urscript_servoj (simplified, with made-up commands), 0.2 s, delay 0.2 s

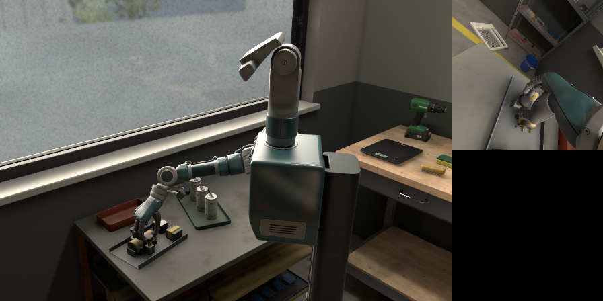R joints 19 57 -31 89 84 -54 -46, 499 -292 901, -1 -1 -100, 62 79 -2, 34, tips 15 22 124, 24 71 125, 6 72 125, -10 40 64, -22 40 57. Torso joints 834. Base. Camera 31 973 1800, 14 -91 -39, -99 -16 1
servoj([0.3288, 0.9928, -0.5434, 1.5496, 1.4628, -0.9463, -0.8053])
rq_move(163)
set_thumb([0.015, 0.022, 0.124])
set_index([0.024, 0.071, 0.125])
set_middle([0.006, 0.072, 0.125])
set_ring([-0.010, 0.040, 0.064])
set_little([-0.022, 0.040, 0.057])
set_torso([0.834])
set_base([0.000, 0.000, 0.0000])

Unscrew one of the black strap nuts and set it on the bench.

servoj([0.0550, 0.8164, -0.2545, 1.8185, 0.6353, -0.9909, 0.2537])
set_middle([0.006, 0.071, 0.125])
set_ring([-0.010, 0.040, 0.066])
set_little([-0.021, 0.040, 0.059])
set_torso([0.833])
set_base([0.000, 0.000, -0.0001])
